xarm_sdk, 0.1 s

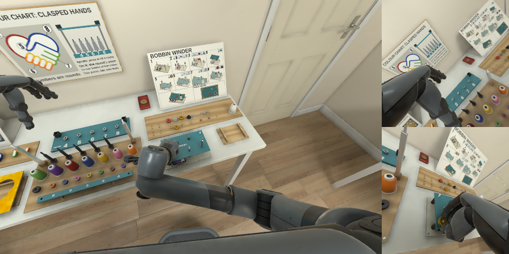R 424 61 67, 0 0 -100, 95 -32 0, 12, tips 12 34 122, 25 65 124, 6 60 124, -14 43 57. L 480 400 324, 0 1 -100, -100 -1 0, 96, tips 17 13 122, 29 -106 123, 6 -107 125, -18 -107 121. Base. Head -5 52. Camera 125 -6 645, 61 -5 -79, -9 -100 0
right.set_servo_cartesian([424.4, 61.3, 67.1, -180.0, 0.0, 71.4])
right.set_gripper_position(106)
right.move_thumb(11.5, 34.1, 121.6)
right.move_index(25.1, 64.7, 124.2)
right.move_middle(5.6, 60.3, 123.8)
right.move_ring(-13.5, 42.5, 56.5)
left.set_servo_cartesian([479.6, 400.2, 324.0, 180.0, 0.4, -89.7])
left.set_gripper_position(850)
left.move_thumb(16.9, 12.6, 122.0)
left.move_index(29.1, -106.0, 123.5)
left.move_middle(5.6, -106.9, 124.6)
left.move_ring(-18.0, -107.0, 121.0)
base.move(0.0, 0.0, 0.0)
head.move(-4.9, 51.9)

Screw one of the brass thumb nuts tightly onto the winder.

right.set_servo_cartesian([425.2, 63.7, 69.0, -180.0, -0.1, 71.2])
right.set_gripper_position(3)
right.move_thumb(28.7, 76.9, 95.7)
right.move_index(23.1, 39.5, 113.2)
right.move_middle(5.6, 39.2, 111.2)
right.move_ring(-13.4, 42.6, 56.4)
left.set_servo_cartesian([479.7, 400.1, 324.0, 180.0, 0.4, -89.7])
base.move(0.1, 0.0, 0.0)
head.move(-5.1, 51.9)
